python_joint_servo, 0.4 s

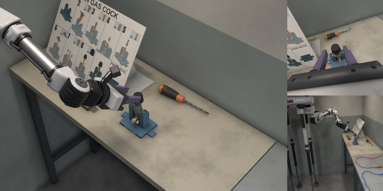R joints -51 105 107 138 -27 -70 76, 731 -94 160, 82 -8 -56, -10 -100 0, 46. Torso joints 661. Base. Camera 106 -751 1025, 52 50 -69, 69 -72 -1
arm.servo_j([-0.893, 1.828, 1.870, 2.415, -0.470, -1.218, 1.329])
arm.gripper.move(0.046)
torso.move(0.661)
base.move(0.000, 0.000, 0.000)

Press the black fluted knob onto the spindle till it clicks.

arm.servo_j([-1.001, 1.894, 1.642, 2.561, -0.673, -1.290, 1.385])
